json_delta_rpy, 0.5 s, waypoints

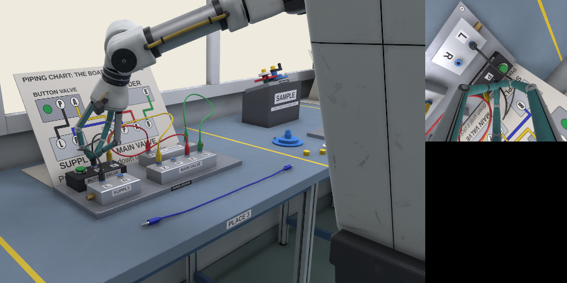R 776 -116 883, 39 11 -92, 89 23 40, 2, tips 0 2 197, 7 6 199, -8 6 200. Base. Camera -70 268 1187, 71 -64 -29, -67 -75 1

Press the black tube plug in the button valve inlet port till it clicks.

{"arm": {"position": {"x": -11.9, "y": -4.5, "z": 23.9}, "rotation": {"roll": -0.5, "pitch": 1.4, "yaw": 0.0}, "grip": 0.14, "thumb": {"thumb_x": 0.0, "thumb_y": -21.4, "thumb_z": 2.9}, "index": {"index_x": 9.6, "index_y": 3.3, "index_z": 1.2}, "middle": {"middle_x": -8.8, "middle_y": 2.8, "middle_z": -0.4}}}
